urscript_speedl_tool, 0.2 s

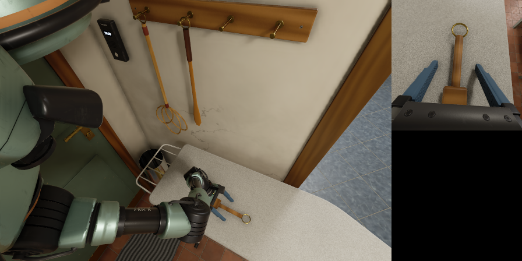R 56 891 269, 54 79 -30, -49 0 -87, 80. Camera 1788, -7 77 63, 100 9 0

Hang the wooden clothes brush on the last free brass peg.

speedl(in_tool([0.000, 0.000, 0.000, 0.00, 0.00, 0.00]), a=5)
rq_move(119)
